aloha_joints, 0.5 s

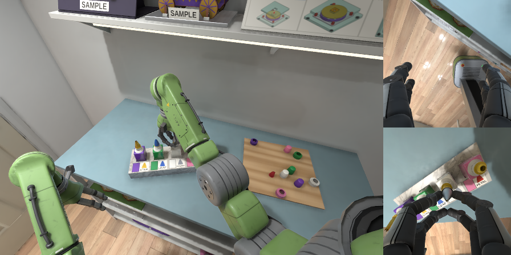R joints -21 21 75 17 119 150 -96, 567 -12 162, 0 0 -100, -57 -82 0, 13, tips 19 -14 146, 18 16 146, -18 7 143, -18 -6 143. L joints 23 -36 88 66 74 -163 140, 395 334 74, 0 0 -100, 0 -100 0, 126, tips 18 74 147, 18 -74 147, -18 -74 147, -18 74 147. Torso joints 710. Base. Head -10 45. Camera 114 -13 690, 70 -12 -71, -17 -99 0
[0.410, -0.633, 1.536, 1.155, 1.283, -2.848, 2.444, 1.00, 0.018, 0.074, 0.147, 0.018, -0.074, 0.147, -0.018, -0.074, 0.147, -0.018, 0.074, 0.147, -0.363, 0.373, 1.313, 0.298, 2.068, 2.615, -1.680, 0.11, 0.019, -0.014, 0.146, 0.018, 0.016, 0.146, -0.018, 0.007, 0.143, -0.018, -0.006, 0.143, 0.710, 0.000, 0.000, 0.000, -0.173, 0.784]

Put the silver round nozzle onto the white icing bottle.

[0.410, -0.633, 1.536, 1.155, 1.283, -2.848, 2.444, 1.00, 0.018, 0.074, 0.147, 0.018, -0.074, 0.147, -0.018, -0.074, 0.147, -0.018, 0.074, 0.147, -0.358, 0.368, 1.283, 0.323, 2.087, 2.593, -1.666, 0.00, 0.019, -0.004, 0.143, 0.018, 0.003, 0.141, -0.018, 0.004, 0.141, -0.018, -0.003, 0.142, 0.710, 0.000, 0.000, 0.000, -0.173, 0.784]
